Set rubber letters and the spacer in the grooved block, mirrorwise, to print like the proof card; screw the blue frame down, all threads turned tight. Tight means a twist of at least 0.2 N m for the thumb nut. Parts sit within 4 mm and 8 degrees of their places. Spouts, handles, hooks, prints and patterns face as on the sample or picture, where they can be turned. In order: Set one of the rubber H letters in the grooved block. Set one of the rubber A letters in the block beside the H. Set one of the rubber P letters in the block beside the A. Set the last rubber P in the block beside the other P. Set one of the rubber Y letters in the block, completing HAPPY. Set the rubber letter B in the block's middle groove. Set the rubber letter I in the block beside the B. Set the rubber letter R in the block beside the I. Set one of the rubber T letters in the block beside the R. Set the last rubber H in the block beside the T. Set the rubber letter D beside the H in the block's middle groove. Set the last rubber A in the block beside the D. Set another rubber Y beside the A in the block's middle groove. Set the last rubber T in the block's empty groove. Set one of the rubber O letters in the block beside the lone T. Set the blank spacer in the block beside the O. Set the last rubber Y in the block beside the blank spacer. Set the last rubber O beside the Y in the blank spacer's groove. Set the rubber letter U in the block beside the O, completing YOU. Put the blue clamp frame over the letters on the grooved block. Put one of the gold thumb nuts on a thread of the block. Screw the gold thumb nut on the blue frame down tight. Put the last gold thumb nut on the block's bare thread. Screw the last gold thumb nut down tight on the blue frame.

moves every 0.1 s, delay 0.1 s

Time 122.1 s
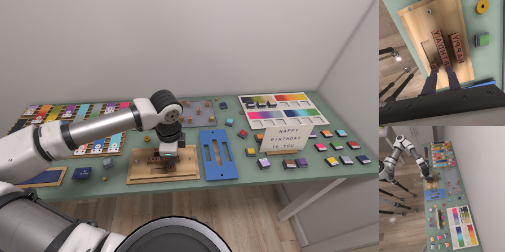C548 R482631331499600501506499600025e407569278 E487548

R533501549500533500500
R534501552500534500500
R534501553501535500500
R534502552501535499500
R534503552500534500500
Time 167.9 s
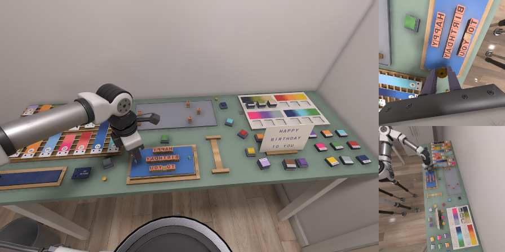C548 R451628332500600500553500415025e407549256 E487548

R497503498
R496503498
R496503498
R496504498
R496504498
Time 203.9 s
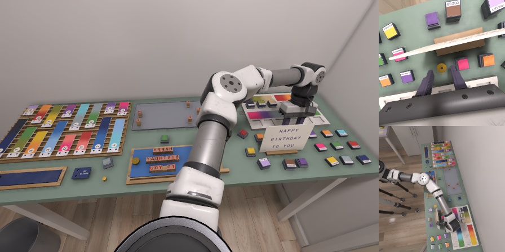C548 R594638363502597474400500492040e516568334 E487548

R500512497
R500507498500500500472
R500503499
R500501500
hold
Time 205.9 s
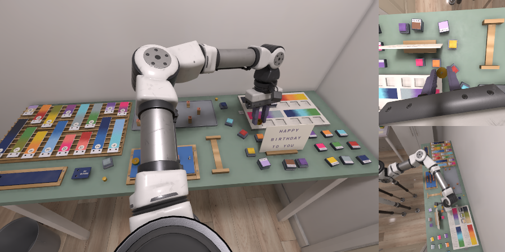C548 R556622362509597476406501466025e478553332 E487548

R446497481499470500500e432503475
R446498480499469500500e434500468
R446501478499469500500e438501463
R447503477499470500500e443504459
R448506476499470500500e448500453
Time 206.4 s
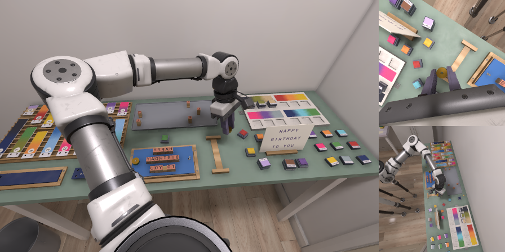C548 R527621351521597485439500420025e442551317 E487548

R449509475499470500500e451504449
R451511474499471500500e456508447
R455513474499472500500e464503446
R465512478500478501500e476498455
R477509485500485501500e486497470
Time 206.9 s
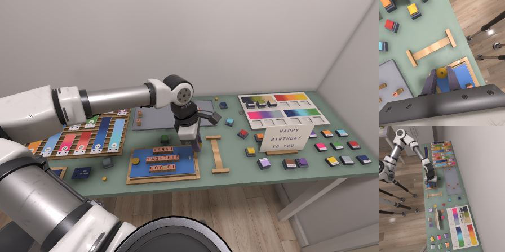C548 R501626337526596497489500401025e416552289 E487548

R489505492499492500500e494498485
R496502498
hold
hold
R500500500
R499502500
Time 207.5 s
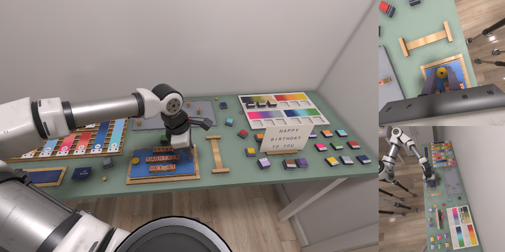C548 R496628334526597499499499400025e412552280 E487548

R499504500
R499505501
R499505501
R499505500
R499506500
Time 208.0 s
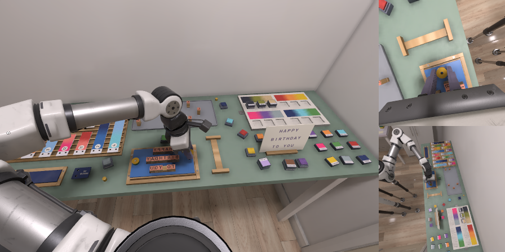C548 R496630334526597499499499400025e412553280 E487548

R499506500
R500505500
R501505500
R501505500
R502505500
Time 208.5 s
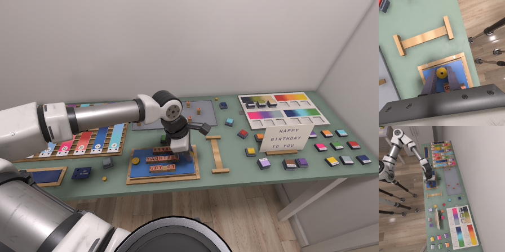C548 R496634334526597499499499400025e412554281 E487548

R501505500
R500506500
R500506500
R500505499
R501505499
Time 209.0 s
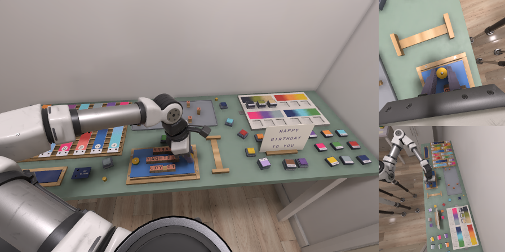C548 R496636334526597499499500400025e412555282 E487548

hold
hold
R500500500
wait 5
R500500500500500500510
R500500500500500500509
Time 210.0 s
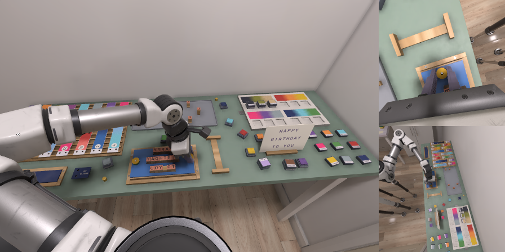C548 R496637334526597500499500400024e412555282 E487548

hold
hold
R500500500500500501500
R500500500500500502500
R500501500500500505500
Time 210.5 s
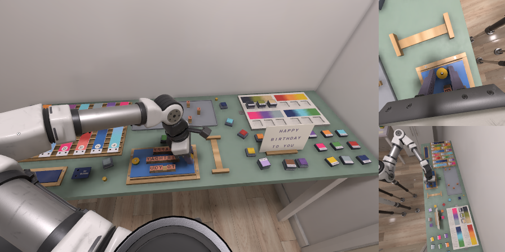C548 R496637334525597500499500400033e412555283 E487548

R499501500500500509500
R499500500501500512500
R498499500501500513500e513491518
R498499500500500512479e509503518
R499500500500500508500e506507514
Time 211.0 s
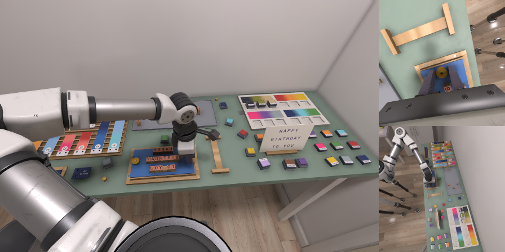C548 R495637334507600500499500400033e418549290 E487548

R500500500500500505500e504505509
R500500500
hold
hold
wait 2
R500501500500509500500
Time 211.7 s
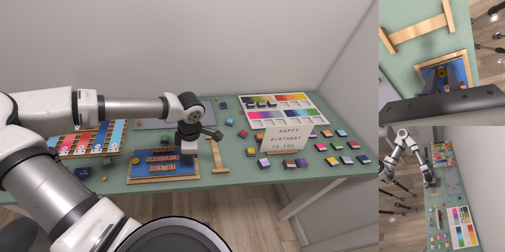C548 R495637334500600500499500400024e420551294 E487548

R500501500500521500500
R500501500500536500500
R500501500501549500500
R500501500501556500500
R500501500500558500500
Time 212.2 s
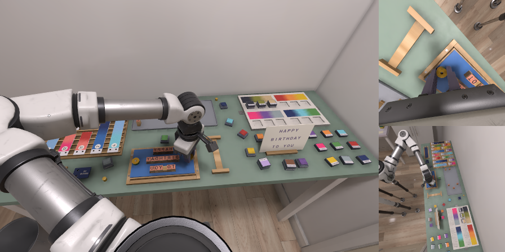C548 R495637335500600500442500418023e419553294 E487548

R500501500500558500500
R500501500500559500500
R500501500500559500500
R500501500500558500500
R500501500500558500500
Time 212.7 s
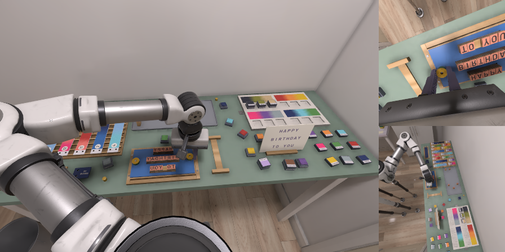C548 R495637335500600500401500513023e418557294 E487548

R500501500500558499500e496512499
R500501500500558499500
R500501500500558500500
R500501500500558500500
R500501500500558500500
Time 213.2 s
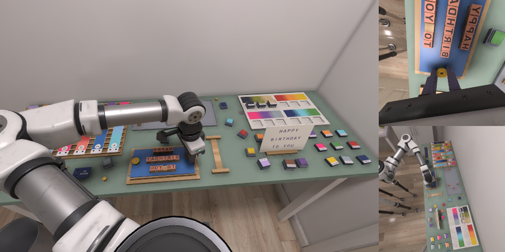C548 R495637335500600500465500594023e417562295 E487548

R500501500500558500500
R500501500500558499500
R500501500500558499500
R500501500500559500500
R500501500500559500500
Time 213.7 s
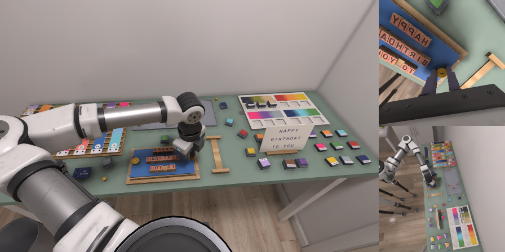C548 R495637334500600500567500575023e416565294 E487548

R500501500500558500500
R500501500501558500500
R500501500501558500500
R500501500500557500500e500508501
R500501500500554500500
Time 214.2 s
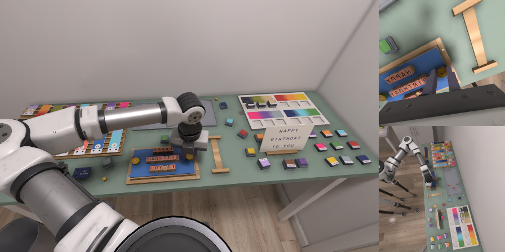C548 R495637334500600500597500476023e416568294 E487548

R501501500500542500500
R501501500500527500510
R501501500500505500500
R500501500500485500500
R500501500500465500500
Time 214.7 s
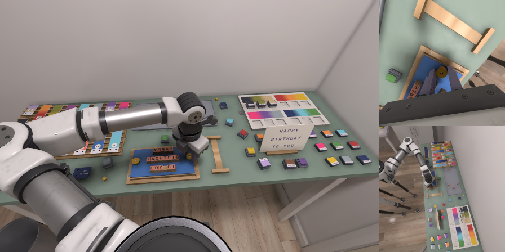C548 R495637334500600500575500434033e416569295 E487548

R500500500500451500500
R500500500500444500500
R500500500500442500500
R500500500500442500500e499498499
R500500500500442500500
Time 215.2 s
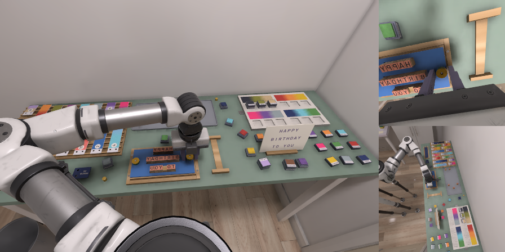C548 R495637334499600500597500523033e416567295 E487548

R500500500500442500500
R500499500500442500500
R500499500500442499500
R500500500500442500500
R500500500500442500500
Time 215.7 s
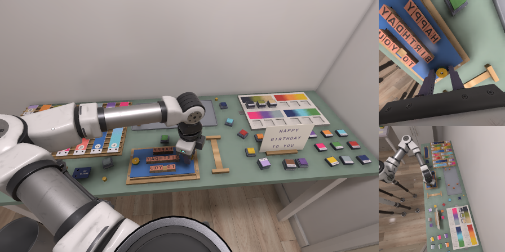C548 R495637334500600500525500597033e416565294 E487548

R500500500500442500500e501497500
R500500500500442500500
R500500500500442500500
R500500500500442500500
R500500500500442500500
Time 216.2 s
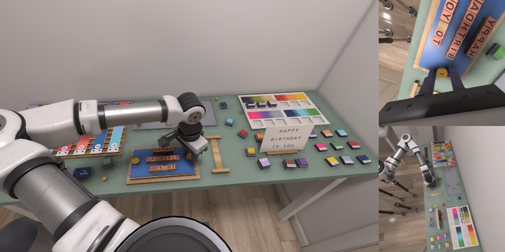C548 R495637334500600500426500567033e417561294 E487548

R500500500500442500500
R500500500500442500500
R500500500500442500500
R500500500500442500500e501495500
R500500500500442500500
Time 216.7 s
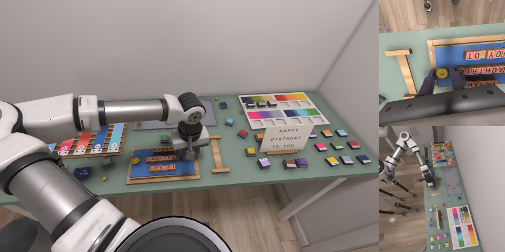C548 R495637334500600500406500466033e418557294 E487548

R500500500500442500500
R500500500500443500500
R500500500500446500479
R500500500500458500500
R500500500500472500500
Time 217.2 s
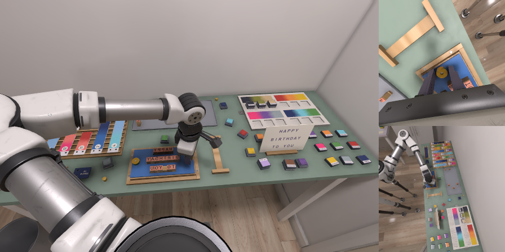C548 R495637335500600501481501402033e419553294 E487548

R499500500500486500500
R500500500500495500500
hold
R500500500
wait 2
R500500500500510500500
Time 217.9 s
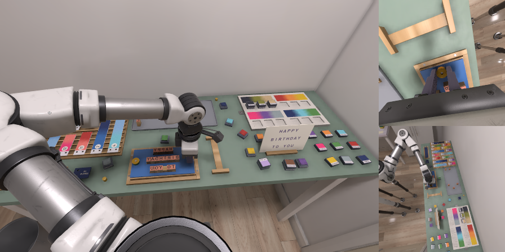C548 R495637334500600501499501400023e420551294 E487548

R500500500500521500500
R500500500500536500500
R500500500500549500500
R500500500500555500500e496512500
R500500500500557500500
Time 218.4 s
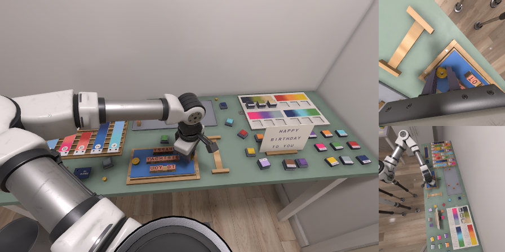C548 R495637334500600500442500419023e419553294 E487548

R500500500500558500500
R500500500500558500500
R500500500500558500500
R500500500500559500500
R500500500500559500500
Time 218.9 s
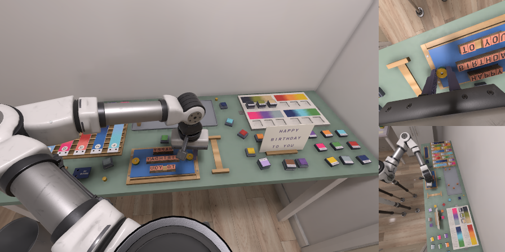C548 R495637334500600500401500513023e418558294 E487548

R500500500500558500500
R500500500500558500500
R500500500500558500500
R500500500500558500500e497511500
R500500500500558500500
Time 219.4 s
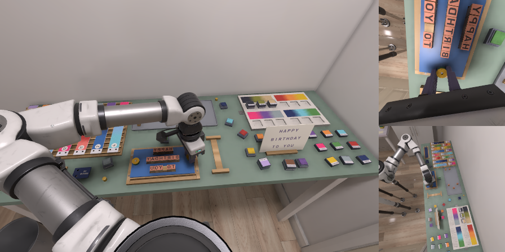C548 R495637334500600500465500594023e417562294 E487548

R500500500500558500500
R501500500500558500500
R501500500500558500500
R500500500500558499500
R500500500500558499500
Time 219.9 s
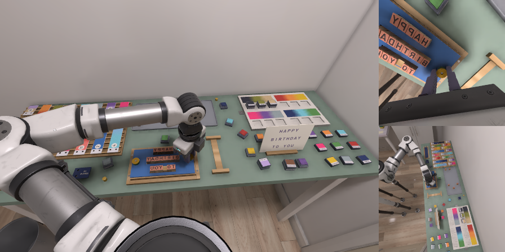C548 R495637334500600500567500575023e416566295 E487548

R500500500500558500500
R501500500500558500500
R501500500500558500500
R500500500500558500500
R500500500500555499500
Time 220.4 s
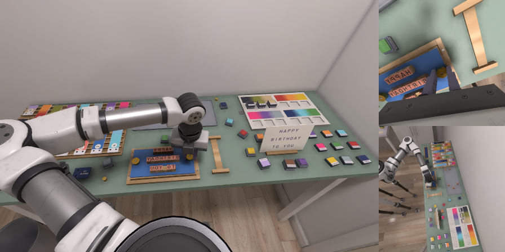C548 R495637334499600500597500476023e416568295 E487548

R500500500500542499500
R500500500500526500510
R500500500500505500500
R500500500500485500500
R500500500500465500500e500501500
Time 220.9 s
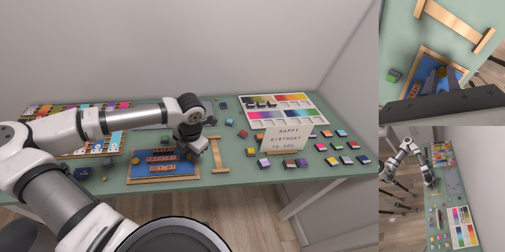C548 R495637334500600500575500434023e416569295 E487548

R500500500500451500500
R500500500500444500500
R500500500500442500500
R500500500500442500500
R500500500500442500500
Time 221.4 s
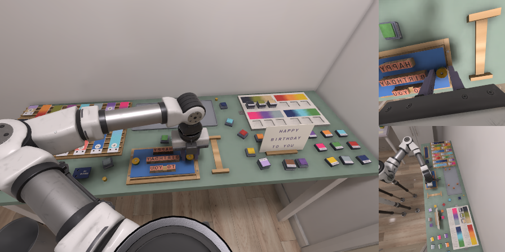C548 R495637335500600500597500523033e416568295 E487548

R500500500500442500500
R500500500500442500500
R500500500500442500500e499498499
R500500500500442500500
R500500500500442500500
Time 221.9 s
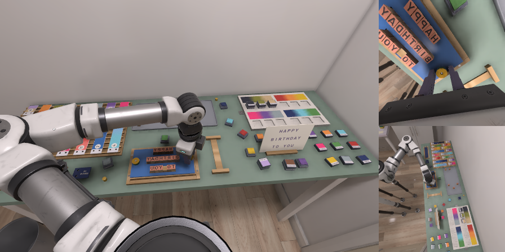C548 R495637335500600500525500597033e416565295 E487548

R500500500500442500500
R500500500500442500500
R500500500500442500500
R500500500500442500500
R500500500500442500500
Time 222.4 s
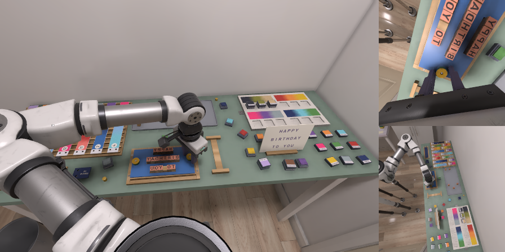C548 R495637335500600500426500567033e417562295 E487548

R500500500500442500500e500496499
R500500500500442500500
R500500500500442500500
R500499499500442500500
R500500499500442500500
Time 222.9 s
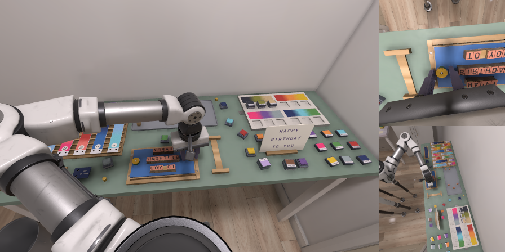C548 R495637335500600500406500466033e418558294 E487548

R500500500500442500500
R500500501500443500500
R500500500500446500479e502494500
R500500500500458500500
R500500500500472500500
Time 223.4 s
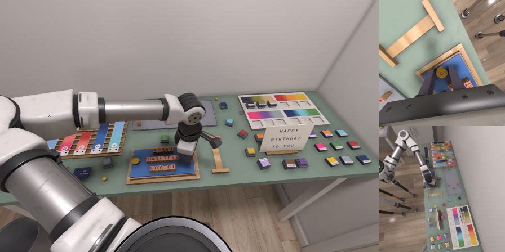C548 R495637334500600501481501402033e419553294 E487548

R500500500500486500500
hold
hold
R500500500500500500500
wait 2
R500500500500509500500
R500500500500521500500
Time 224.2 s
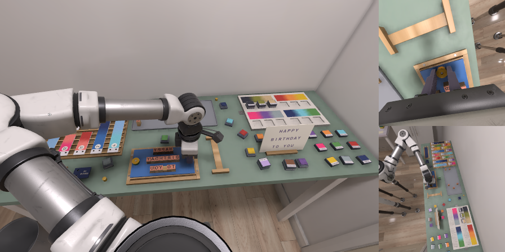C548 R495637334500600501499501400024e420552294 E487548

R500500500500536500500
R500500500500549500500
R500500500500555500500
R500500500500557500500
R500500500500558500500
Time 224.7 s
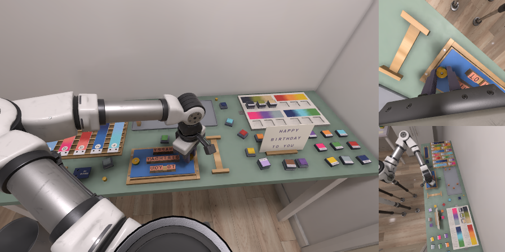C548 R495637334500600500434500425024e418555294 E487548

R500500500500559500500
R500500500500558500500e498511501
R500500500500558500500
R500500500500558500500
R500500500500558500500
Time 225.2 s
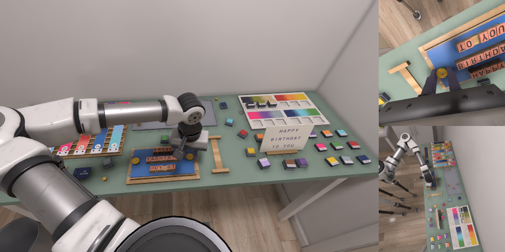C548 R495637334500600500403500524024e417560294 E487548

R500500500500558500500
R500500500500558500500
R500500500500558500500
R500500500500559500500
R500500500500559499500
